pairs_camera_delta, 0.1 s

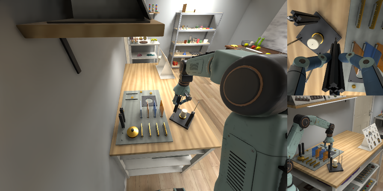R 232 46 650, 2 75 66, -92 -24 31, 18, tips 0 -17 146, 14 9 145, -16 8 146. Base. Head -5 41. Camera 657, 0 -75 -66

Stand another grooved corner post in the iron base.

position x=+0 y=+24 z=+22 rotation rx=+0.3 ry=+0.0 rz=+0.0 grip=-15 thumb thumb_x=-1 thumb_y=+12 thumb_z=-6 index index_x=-13 index_y=-7 index_z=-7 middle middle_x=+16 middle_y=-10 middle_z=-9 | base forward=+0 left=+0 turn_left=+0.0
